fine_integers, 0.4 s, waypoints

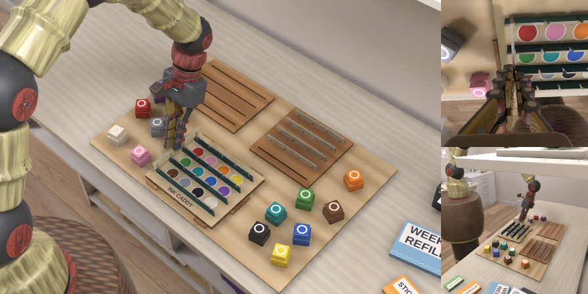R 510 -139 903, -28 18 -94, -54 -84 0, 2. Base. Camera -449 -526 2109, 61 18 -77, 20 -98 -7
50971,-13856,90327,-28844,8404,4986,217,0,0,0

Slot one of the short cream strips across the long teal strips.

51007,-14057,89942,-28855,8396,4982,2,15,10,11
